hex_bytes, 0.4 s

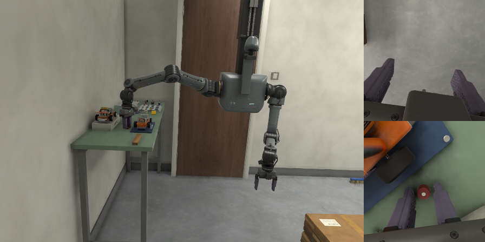R -349 456 1576, 0 100 0, -47 0 -88, 31. L 543 742 1343, 0 100 0, -100 0 4, 94. Base. Camera 1325, 1 25 97, 100 -5 0

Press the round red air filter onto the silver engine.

7FF7FF82D800800800FFF800800800800800800000800800800
